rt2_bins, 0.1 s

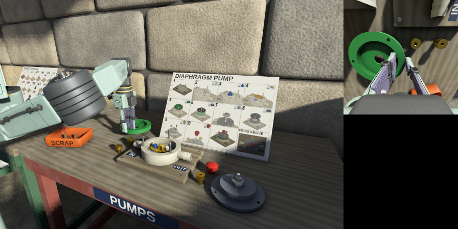R 571 -171 59, 0 0 -100, -100 -5 0, 22. Base. Camera 7 -710 372, 82 47 -33, 49 -87 -1

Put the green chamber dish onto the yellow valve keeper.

0 120 114 136 128 128 128 229 128 128 128
